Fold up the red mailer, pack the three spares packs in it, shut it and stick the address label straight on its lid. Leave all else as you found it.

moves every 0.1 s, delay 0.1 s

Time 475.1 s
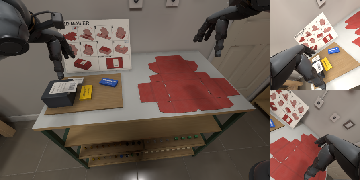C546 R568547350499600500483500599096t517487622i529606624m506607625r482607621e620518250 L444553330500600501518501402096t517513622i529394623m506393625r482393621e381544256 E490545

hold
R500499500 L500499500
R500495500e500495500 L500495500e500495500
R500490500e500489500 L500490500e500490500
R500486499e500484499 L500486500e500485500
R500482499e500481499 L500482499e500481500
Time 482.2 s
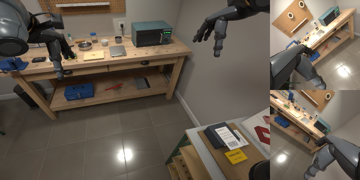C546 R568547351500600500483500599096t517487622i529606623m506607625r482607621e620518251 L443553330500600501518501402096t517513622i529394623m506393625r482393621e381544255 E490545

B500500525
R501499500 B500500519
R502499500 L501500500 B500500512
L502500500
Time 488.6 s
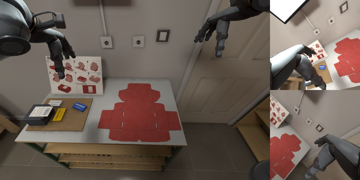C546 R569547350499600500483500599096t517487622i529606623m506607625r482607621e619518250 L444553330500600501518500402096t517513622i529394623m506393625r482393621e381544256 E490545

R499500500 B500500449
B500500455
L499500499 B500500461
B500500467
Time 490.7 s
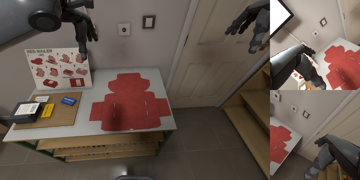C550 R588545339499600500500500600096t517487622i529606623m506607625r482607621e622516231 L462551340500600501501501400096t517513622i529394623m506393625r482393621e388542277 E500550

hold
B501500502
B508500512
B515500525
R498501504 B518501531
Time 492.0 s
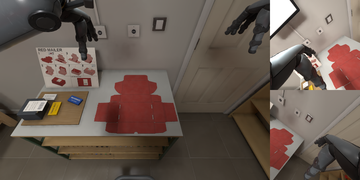C550 R588545339499600500500500600096t517487622i529606623m506607625r482607621e622516231 L462551340500600501501501400096t517513622i529394623m506393625r482393621e388542276 E500550

hold
hold
hold
Lt507496502i500497499m500499500
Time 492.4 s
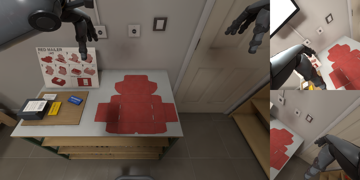C550 R588545339499600501500499600096t517487622i529606623m506607625r482607621e622516232 L462551340500600501501501400096t517513622i529394623m506393625r482393621e388542277 E500550

Lt537474501i501488494m500491498r500496499
Lt558444488i503473483m500475493r499487495
Lt550419467i504469477m500462483r497473485
Lt510413454i503477481m500470484r497470480
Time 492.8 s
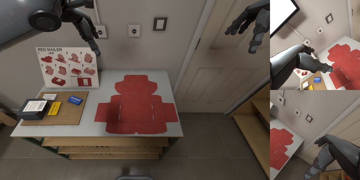C550 R588545339500600500500500600096t517487622i529606623m506607625r482607621e623516231 L462551340500600500501500400075t577461611i532372611m506367617r481378615e388542276 E500550

Lt482437463m500482486
Lt476468482m500492491r499491491
Li501496495r500496495
Lt494496499i501494493
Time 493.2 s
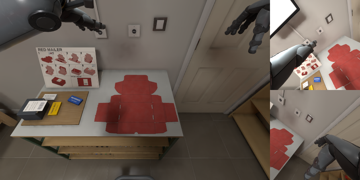C550 R588545339499600500500500600096t517487622i529606623m506607625r482607621e622516232 L462551340500600501501501400027t561399575i533363603m506348602r478357599e388542277 E500550

Rt507504502i500503499m500501500
Rt537526501i501512494m500509498r500504499
Rt558556488i503527483m500525493r499513495
Rt550581467i504531477m500533487r497527485 Li500500499
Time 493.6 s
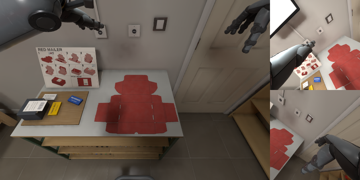C550 R588545339499600500500500600090t555512623i530617618m506619623r482612620e622516232 L462551340500600501501501400027t558397574i533359599m506348601r478356597e388542277 E500550

Rt510587454i503523481m500529484r497530480
Rt482563463m500520484
Rt476532482i501506494m500512489r499509491 Li500496495
Rm500506494r500504495
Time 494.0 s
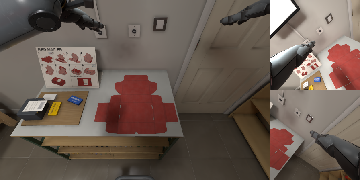C550 R588545339499600500500500600028t562601575i533639601m506652602r478642599e622516231 L462551340500600501501501400026t558397574i533361601m506348601r478356597e388542277 E500550

Rt494504499i501505494
R498514501499498500500 L497513501499502500500
R494536503497496499500 L492533503497504501500
R490549505496494499500i500500499 L488547505496506501500
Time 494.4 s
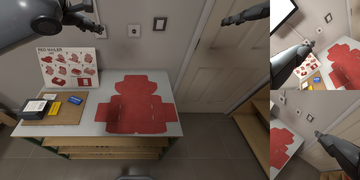C550 R587552339500600498497502600027t558603574i533641599m506653601r478644597e623517233 L461558340500600499498499400027t558397574i533360600m506347601r478356597e386545275 E500550

R489553506496494499500 L487551506496506501500
R491553506496494499500i500500499 L488549505496506501500
R491553505496494499500i500504495 L489549505496506501500
R491552504496494499500 L490549505496506500500
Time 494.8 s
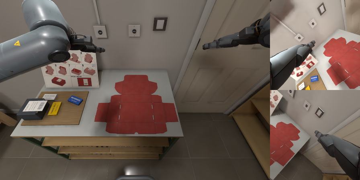C550 R582579341503600491487509599026t558603574i533639601m506653601r478644597e626525240 L455583343497600491487491401027t558397574i533360600m506347601r478356597e383551268 E500550

R491552505496494499500 L489548504496507500500
R491552506496493499500 L488548504496507501500
R491552505497493499500 L488549505496506501500e499511495
R492552505497494500500 L489549505496506501500
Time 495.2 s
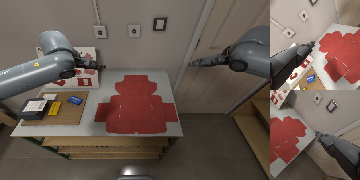C550 R579599343505599486478515596027t558603574i533640600m506653601r478644597e628539248 L450601344495599486478485403027t558397574i533360600m506347601r478356597e381557264 E500550

R492552505497495500500 L489549504496506501500
R492552504497495499500 L490550504496505501500
R492552504497495499500 L491550504497505500500
R492553504497495499500e493530515 L491550503498505500500
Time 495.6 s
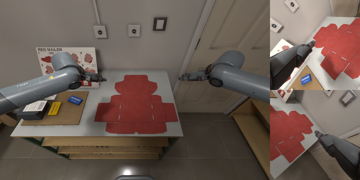C550 R575622345507598481471521593027t558603574i533640600m506653601r478644597e627554256 L446623346493598480470479407027t558397574i533360600m506347601r478356597e383565264 E500550

R493553504497495499500 L490550503497505501500
R493552504497495499500 L491550504497505501500
R493553504497495499500 L491550504497505501500
R493553504497495499500 L491549503498505501500
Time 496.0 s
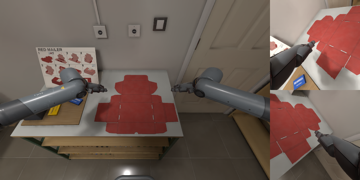C550 R572645347510596476464526590027t558603574i533640600m506653601r478644597e622568262 L442645348489596476464474411027t558397574i533360600m506347601r478356597e386574265 E500550

R492553504497495500500 L491549503498504500500
R494538503499496500500 L493536502498503500500
R498516501 L497516501
R500502500
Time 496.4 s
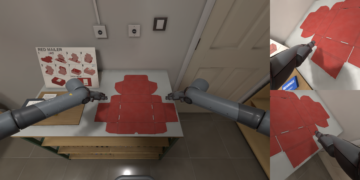C550 R570661347512596473459529586027t558603574i533640600m506653601r478644597e617577266 L439660348488596473459471413027t558397574i533360600m506347601r478356597e390580266 E500550

hold
hold
hold
hold
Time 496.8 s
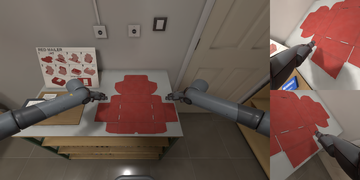C550 R570661348512596474459529587027t558603574i533640600m506653601r478644597e617577266 L439660349488596474460471413027t558397574i533360600m506347601r478356597e390580267 E500550

L500500501
R501499500
hold
hold
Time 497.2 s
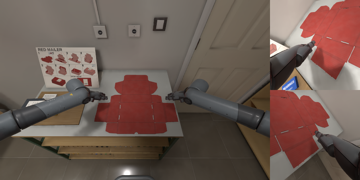C550 R570661348512596474459529587027t558603574i533640600m506653601r478644597e617577266 L439660349488596474460471413027t558397574i533360600m506347601r478356597e390580267 E500550

hold
Le501505498
Le505517492
L500499500e510527488
Le514531486
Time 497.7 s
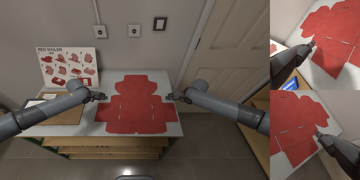C550 R570661348512596474459529587027t558603574i533640600m506653601r478644597e617577266 L439660349488596474460471413027t558397574i533360600m506347601r478356597e392586264 E500550

L500500500e517531487
Le519530488
L500500501e522530488
Le526529489
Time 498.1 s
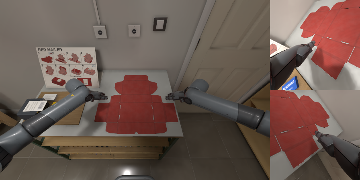C550 R570661348512596474459529587027t558603574i533640600m506653601r478644597e617577266 L439660349488596473460471413027t558397574i533360600m506347601r478356597e400600258 E500550

Le525525491
hold
L500500500
hold
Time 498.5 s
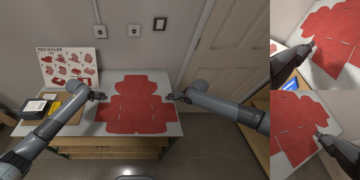C550 R570661348512596474459529587027t558603574i533640600m506653601r478644597e617577266 L439660349488596473460471413027t558397574i533360600m506347601r478356597e406606256 E500550

hold
hold
Re496514494
Re492527488 Le503502499
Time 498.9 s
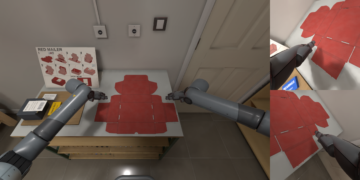C550 R570661348512596474459529587027t558603574i533640600m506653601r478644597e616579265 L439660349488596473460471413027t558397574i533360600m506347601r478356597e407606256 E500550

Re488532486
Re486532487
R500500500e483532488
Re479532489
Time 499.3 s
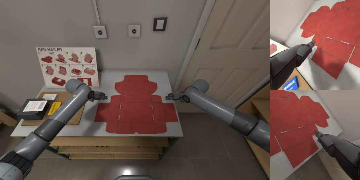C550 R570661348512596474459529587027t558603574i533640600m506653601r478644597e610593259 L439660349488596473460471413027t558397574i533360600m506347601r478356597e407606256 E500550

Re476530489
R500500500e473529491
Re470528492
R500500500e475521495
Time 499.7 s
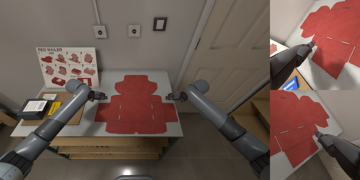C550 R570661348512596474459529587027t558603574i533640600m506653601r478644597e599606254 L439660349488596473460471413027t558397574i533360600m506347601r478356597e407606256 E500550

Re488509498
R501500500
hold
hold
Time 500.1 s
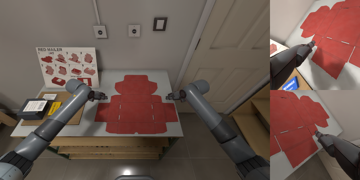C550 R570661348512596474459529587027t558603574i533640600m506653601r478644597e596608254 L439660349488596473460471413027t558397574i533360600m506347601r478356597e407606256 E500550

R499500500
R499502500 L499502499
R499504499 L499504499
R500505499 L500505499
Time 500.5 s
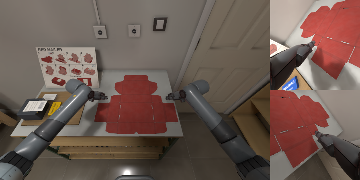C550 R570662348512596474459529587027t558603574i533640600m506653601r478644597e596608253 L439661349488596473460471413027t558397574i533360600m506347601r478356597e407607256 E500550

R500505499 L501505499
R500505499 L500506499
R499505499 L500506499
R499506499 L500505499
